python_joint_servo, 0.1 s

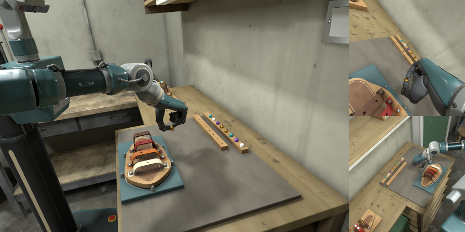R joints 121 63 -122 109 96 -45 9, 543 -191 101, 2 0 -100, 81 59 1, 3, tips 18 33 107, 19 57 108, 6 45 63, -10 43 56, -21 41 51. Torso joints 615. Base. Camera 560 -780 415, -1 91 -41, 100 -2 -8
arm.servo_j([2.118, 1.093, -2.126, 1.909, 1.676, -0.784, 0.153])
arm.gripper.move(0.003)
arm.move_thumb(0.018, 0.033, 0.107)
arm.move_index(0.019, 0.057, 0.108)
arm.move_middle(0.006, 0.045, 0.063)
arm.move_ring(-0.010, 0.043, 0.056)
arm.move_little(-0.021, 0.041, 0.051)
torso.move(0.615)
base.move(0.000, 0.000, 0.000)

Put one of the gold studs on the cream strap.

arm.servo_j([2.142, 1.256, -2.093, 1.957, 1.693, -0.882, 0.044])
arm.gripper.move(0.000)
arm.move_thumb(0.018, 0.037, 0.104)
arm.move_index(0.020, 0.051, 0.104)
arm.move_middle(0.006, 0.045, 0.064)
arm.move_little(-0.021, 0.041, 0.052)
torso.move(0.616)
